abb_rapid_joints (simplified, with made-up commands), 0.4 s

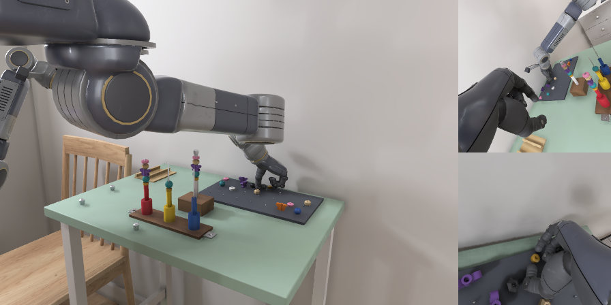R joints 14 78 -101 43 49 -59 94, 723 -184 4, 13 11 -98, 72 -69 2, 13, tips 17 28 106, 17 67 108, 6 44 74, -10 41 66, -21 39 60. L joints 57 40 -29 121 86 -98 -23, 399 184 242, 25 -36 -90, -51 74 -44, 14, tips 15 -27 125, 15 -68 126, 6 -44 74, -10 -40 66, -22 -39 60. Torso joints 530. Base. Camera -215 -558 391, 84 47 -26, 49 -87 2
T_ROB_R: MoveAbsJ [14.1,77.7,-101.0,42.6,49.4,-58.8,93.6], v10, fine, tool0;
T_ROB_R: g_MoveTo 12.9;
T_ROB_R: Set_thumb [17.4,27.7,106.3];
T_ROB_R: Set_index [17.3,67.4,108.1];
T_ROB_R: Set_middle [6.5,43.7,74.3];
T_ROB_R: Set_ring [-9.9,40.7,65.8];
T_ROB_R: Set_little [-21.5,39.4,59.7];
T_ROB_L: MoveAbsJ [57.4,40.0,-28.5,121.0,86.3,-98.3,-23.2], v10, fine, tool0;
T_ROB_L: g_MoveTo 14.0;
T_ROB_L: Set_thumb [15.2,-26.6,124.7];
T_ROB_L: Set_index [15.1,-67.7,125.5];
T_ROB_L: Set_middle [6.2,-43.6,73.7];
T_ROB_L: Set_ring [-9.8,-40.1,66.2];
T_ROB_L: Set_little [-21.6,-39.0,59.7];
Set_torso [529.7];
Set_base [0.0,0.0,0.0];

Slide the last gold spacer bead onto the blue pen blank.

T_ROB_R: MoveAbsJ [14.1,77.6,-101.1,42.5,49.3,-58.7,93.6], v10, fine, tool0;
T_ROB_R: g_MoveTo 5.0;
T_ROB_R: Set_thumb [17.4,31.2,106.3];
T_ROB_R: Set_index [18.4,59.0,108.2];
T_ROB_R: Set_middle [6.5,43.7,74.4];
T_ROB_R: Set_ring [-9.9,40.7,65.4];
T_ROB_R: Set_little [-21.3,39.5,59.8];
T_ROB_L: MoveAbsJ [57.3,40.0,-28.5,120.9,86.3,-98.3,-23.2], v10, fine, tool0;
T_ROB_L: g_MoveTo 13.9;
T_ROB_L: Set_thumb [15.4,-26.6,124.7];
T_ROB_L: Set_index [14.9,-67.3,125.4];
T_ROB_L: Set_middle [6.1,-43.0,73.8];
T_ROB_L: Set_ring [-9.8,-39.9,65.9];
T_ROB_L: Set_little [-21.5,-39.0,59.8];
